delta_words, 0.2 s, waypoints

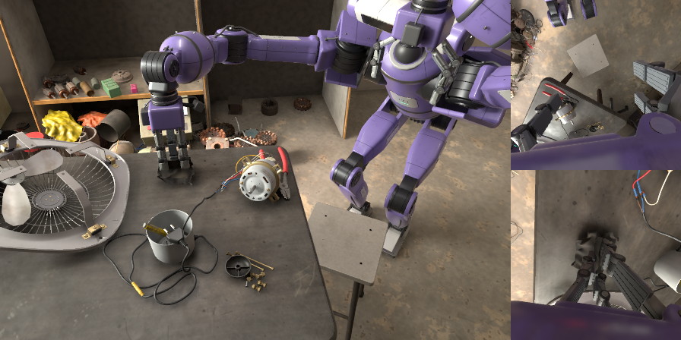R -214 665 769, 2 98 -21, 18 -21 -96, 4. L 320 427 740, 0 100 0, 78 0 -62, 128. Camera 1433, 0 67 74, 100 0 0

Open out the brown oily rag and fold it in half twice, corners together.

R right 6 up 19 near 17 tipnear 26 cw 2 tipright 4 open 3 L right 0
